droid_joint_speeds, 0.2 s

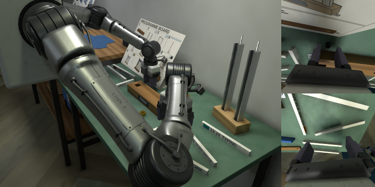R joints 16 57 -30 130 59 -102 40, 354 -312 849, 0 0 -100, 17 -99 0, 94. L joints 72 24 -102 82 76 -69 62, 543 104 764, 0 0 -100, 0 -100 0, 40. Torso joints 314. Camera -94 -813 1337, 46 73 -50, 85 -53 1

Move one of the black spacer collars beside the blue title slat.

[0.01, 0.00, 0.00, -0.01, 0.00, 0.00, 0.00, 0.00, -0.17, -0.09, -0.02, -0.23, -0.09, 0.13, -0.09, 0.57, 0.000]
